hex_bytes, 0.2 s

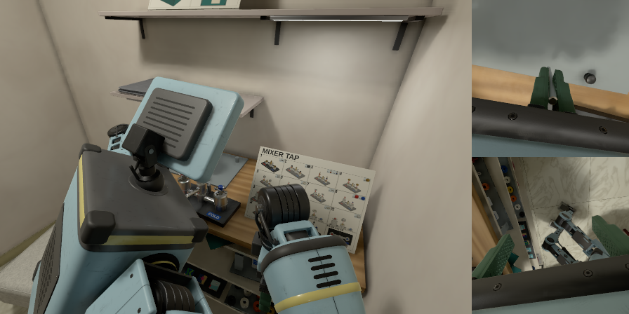R 83 470 283, 0 100 0, -33 0 -94, 110. L -209 585 966, 9 98 20, 91 1 -42, 7. Base. Camera 687, 1 51 86, 100 -1 0

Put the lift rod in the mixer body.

8008008008008008000006AF9B16CA8087FF834FEE800800800
